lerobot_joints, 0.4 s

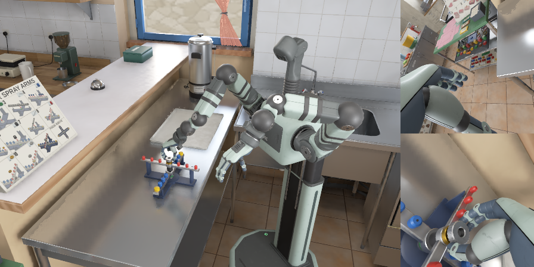R joints 142 -8 9 107 32 -13 48, 531 -230 126, -2 0 -100, 66 -75 -1, 30, tips 14 18 104, 20 61 106, 5 60 105, -8 35 48. L joints 167 39 38 103 60 -24 -33, 493 269 355, 0 0 -100, -100 0 0, 81, tips 13 10 103, 18 -89 104, 3 -89 105, -11 -90 102. Torso joints 730. Base. Camera 975 1040 1005, -38 -79 -49, -90 43 0
{"right_j1.pos": 141.8, "right_j2.pos": -8.4, "right_j3.pos": 9.3, "right_j4.pos": 107.4, "right_j5.pos": 31.9, "right_j6.pos": -12.7, "right_j7.pos": 48.0, "right_grip.pos": 37, "right_thumb_x.pos": 13.8, "right_thumb_y.pos": 18.1, "right_thumb_z.pos": 104.4, "right_index_x.pos": 20.3, "right_index_y.pos": 61.1, "right_index_z.pos": 105.7, "right_middle_x.pos": 5.2, "right_middle_y.pos": 59.6, "right_middle_z.pos": 105.1, "right_ring_x.pos": -8.1, "right_ring_y.pos": 34.5, "right_ring_z.pos": 48.4, "left_j1.pos": 166.9, "left_j2.pos": 38.9, "left_j3.pos": 38.2, "left_j4.pos": 102.9, "left_j5.pos": 59.9, "left_j6.pos": -24.0, "left_j7.pos": -33.4, "left_grip.pos": 100, "left_thumb_x.pos": 12.6, "left_thumb_y.pos": 10.3, "left_thumb_z.pos": 103.3, "left_index_x.pos": 17.8, "left_index_y.pos": -89.0, "left_index_z.pos": 104.3, "left_middle_x.pos": 3.4, "left_middle_y.pos": -89.5, "left_middle_z.pos": 105.3, "left_ring_x.pos": -10.6, "left_ring_y.pos": -90.1, "left_ring_z.pos": 102.1, "t1.pos": 730.3, "forward.pos": 0.0, "left.pos": 0.0, "turn_left.pos": 0.0}

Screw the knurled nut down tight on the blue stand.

{"right_j1.pos": 146.1, "right_j2.pos": 8.4, "right_j3.pos": -0.8, "right_j4.pos": 114.5, "right_j5.pos": -0.1, "right_j6.pos": 4.4, "right_j7.pos": -11.1, "right_grip.pos": 46, "right_thumb_x.pos": 13.9, "right_thumb_y.pos": 14.6, "right_thumb_z.pos": 104.4, "right_index_x.pos": 19.4, "right_index_y.pos": 64.5, "right_index_z.pos": 105.7, "right_middle_x.pos": 5.2, "right_middle_y.pos": 63.8, "right_middle_z.pos": 105.2, "right_ring_x.pos": -8.1, "right_ring_y.pos": 35.2, "right_ring_z.pos": 48.3, "left_j1.pos": 166.7, "left_j2.pos": 38.8, "left_j3.pos": 38.2, "left_j4.pos": 102.7, "left_j5.pos": 59.8, "left_j6.pos": -24.0, "left_j7.pos": -33.5, "left_grip.pos": 100, "left_thumb_x.pos": 12.6, "left_thumb_y.pos": 10.3, "left_thumb_z.pos": 103.3, "left_index_x.pos": 17.8, "left_index_y.pos": -89.0, "left_index_z.pos": 104.3, "left_middle_x.pos": 3.4, "left_middle_y.pos": -89.5, "left_middle_z.pos": 105.3, "left_ring_x.pos": -10.6, "left_ring_y.pos": -90.1, "left_ring_z.pos": 102.1, "t1.pos": 730.2, "forward.pos": 0.0, "left.pos": 0.0, "turn_left.pos": 0.0}
